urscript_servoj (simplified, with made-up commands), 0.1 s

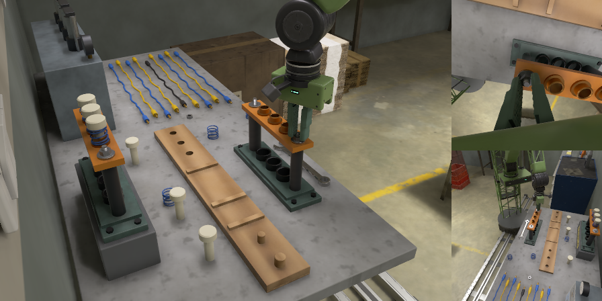R joints 6 37 110 0 33 102, 803 -74 149, 1 0 -100, 95 -31 1, 16. Torso joints 688. Base. Camera 660 679 600, 32 -79 -53, -94 -35 -4
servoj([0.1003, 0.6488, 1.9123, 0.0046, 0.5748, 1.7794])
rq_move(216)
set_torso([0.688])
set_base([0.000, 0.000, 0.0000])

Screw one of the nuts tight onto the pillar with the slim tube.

servoj([0.1014, 0.6501, 1.9085, 0.0096, 0.5840, 2.1317])
rq_move(255)
set_base([0.000, 0.000, 0.0001])
